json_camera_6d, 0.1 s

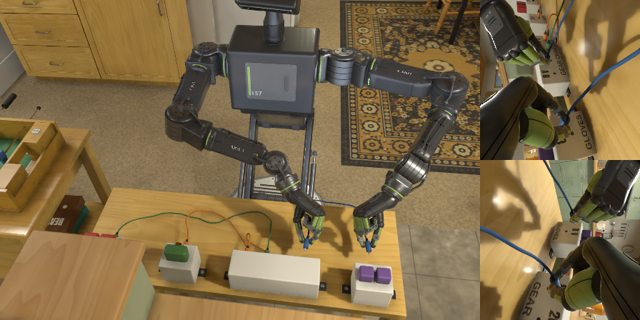R 180 213 1129, -10 99 6, 97 12 -23, 2, tips 16 35 124, 16 58 124, 7 45 62, -10 43 56, -22 41 51. L 338 218 1111, 1 100 3, 100 0 -4, 2, tips 14 -35 125, 16 -59 126, 7 -45 63, -10 -43 56, -22 -42 51. Base. Camera 1047, -6 -69 -72
{"right": {"position": [0.180, 0.213, 1.129], "rotation": [0.237, -0.029, 0.971, 0.966, 0.115, -0.232], "gripper": 0.002, "thumb": [0.016, 0.035, 0.124], "index": [0.016, 0.058, 0.124], "middle": [0.007, 0.045, 0.062], "ring": [-0.010, 0.043, 0.056], "little": [-0.022, 0.041, 0.051]}, "left": {"position": [0.338, 0.218, 1.111], "rotation": [0.040, -0.027, 0.999, 0.999, -0.005, -0.040], "gripper": 0.002, "thumb": [0.014, -0.035, 0.125], "index": [0.016, -0.059, 0.126], "middle": [0.007, -0.045, 0.063], "ring": [-0.010, -0.043, 0.056], "little": [-0.022, -0.042, 0.051]}, "base": [0.000, 0.000, 0.000]}

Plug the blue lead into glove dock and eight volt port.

{"right": {"position": [0.194, 0.221, 1.120], "rotation": [0.189, -0.031, 0.982, 0.981, 0.058, -0.187], "gripper": 0.000, "thumb": [0.017, 0.049, 0.119], "index": [0.018, 0.045, 0.119], "middle": [0.007, 0.045, 0.062], "ring": [-0.010, 0.043, 0.056], "little": [-0.022, 0.041, 0.051]}, "left": {"position": [0.333, 0.226, 1.103], "rotation": [0.107, -0.027, 0.994, 0.992, 0.066, -0.105], "gripper": 0.000, "thumb": [0.016, -0.045, 0.122], "index": [0.017, -0.050, 0.123], "middle": [0.007, -0.045, 0.064], "ring": [-0.010, -0.043, 0.057], "little": [-0.021, -0.042, 0.052]}, "base": [0.000, 0.000, 0.000]}
